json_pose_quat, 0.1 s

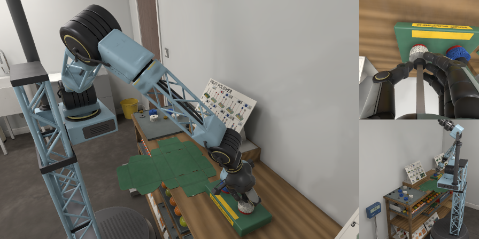R 427 -675 114, 40 -4 -92, 16 99 3, 29, tips 0 -26 176, 30 18 176, 0 26 178, -30 18 177. Base. Camera -86 -1053 740, 48 75 -45, 83 -56 -5
{"arm": {"position": [0.427, -0.675, 0.114], "rotation": [0.206, 0.083, 0.975, -0.003], "gripper": 0.029, "thumb": [0.000, -0.026, 0.176], "index": [0.030, 0.018, 0.176], "middle": [0.000, 0.026, 0.178], "ring": [-0.030, 0.018, 0.177]}, "base": [0.000, 0.000, 0.000]}

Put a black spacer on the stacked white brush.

{"arm": {"rotation": [0.207, 0.082, 0.975, -0.003], "thumb": [0.000, -0.027, 0.176], "index": [0.030, 0.019, 0.177], "middle": [0.000, 0.027, 0.178]}}
